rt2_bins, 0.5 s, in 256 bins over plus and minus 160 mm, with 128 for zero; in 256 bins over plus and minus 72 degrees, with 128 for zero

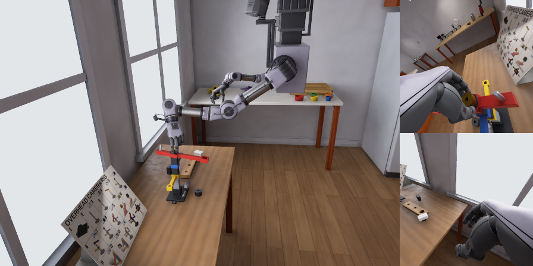R 460 -352 299, -8 46 -88, 99 17 0, 48, tips 15 16 124, 23 78 126, 5 79 125, -11 40 66, -27 38 59. L 585 464 284, 1 0 -100, 46 -89 1, 27, tips 15 -26 124, 22 -68 125, 5 -68 125, -11 -40 66, -27 -38 59. Base. Camera 178 1701 897, 19 -90 -38, -98 -19 -5

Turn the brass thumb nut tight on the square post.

0 128 128 128 128 128 128 128 128 128 128 128 128 128 128 128 128 128 128 128 128 128 128 128 129 128 128 128 90 235 130 112 121 128 134 125 128 133 124 128 128 126 128 128 126 128 128 128
